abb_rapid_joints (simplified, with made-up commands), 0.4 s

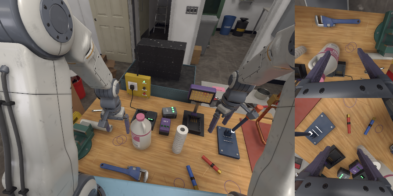R joints 11 25 117 -2 38 -45, 645 -259 235, -2 -1 -100, -58 82 0, 80. L joints 0 18 135 0 27 0, 580 185 220, 0 0 -100, 0 100 0, 80. Torso joints 747. Camera 242 10 752, 72 9 -68, 12 -99 0
T_ROB_R: MoveAbsJ [10.8,25.1,117.4,-1.5,38.5,-44.8], v10, fine, tool0;
T_ROB_R: g_MoveTo 80.0;
T_ROB_L: MoveAbsJ [0.0,18.2,134.8,-0.1,27.0,0.1], v10, fine, tool0;
T_ROB_L: g_MoveTo 80.0;
Set_torso [746.9];

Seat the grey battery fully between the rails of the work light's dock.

T_ROB_R: MoveAbsJ [-1.4,41.3,98.1,-2.0,41.5,-59.2], v300, fine, tool0;
T_ROB_L: MoveAbsJ [0.0,18.2,134.8,0.0,27.0,0.0], v10, fine, tool0;
